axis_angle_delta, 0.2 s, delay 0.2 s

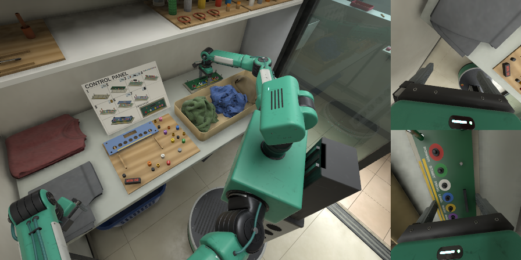R 542 -704 877, -1 0 -100, 84 -54 -1, 94. L 583 442 1022, 1 0 -100, 0 -100 0, 110. Base. Camera 180 417 1752, 20 -59 -78, -91 -40 6

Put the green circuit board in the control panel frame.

right position: -0.1 0.1 -0.1; rotation: 0.48 -0.52 -0.71 0.2; gripper: 10.3
left position: 0.0 0.0 0.0; rotation: -1.00 -0.03 0.09 0.1
base: 0.0 0.0 0.0
